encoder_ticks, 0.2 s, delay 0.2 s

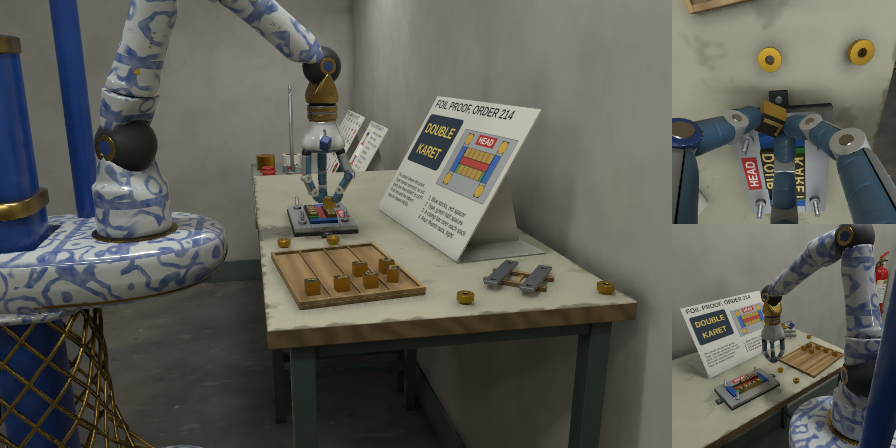R joints 34 15 41 119 -13 50 -132, 431 9 91, -1 0 -100, -83 55 0, 14, tips 0 -29 146, 8 4 147, -6 4 147. Torso joints 507. Base. Camera 291 -1189 359, 13 96 -26, 99 -14 -2
2438,2223,2509,3406,1897,2618,540,14,0,-29,146,8,4,147,-6,4,147,507,0,0,2048

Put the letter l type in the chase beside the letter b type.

2320,2285,2580,3356,1831,2645,471,0,0,-20,143,6,-2,145,-4,-1,145,507,0,0,2048
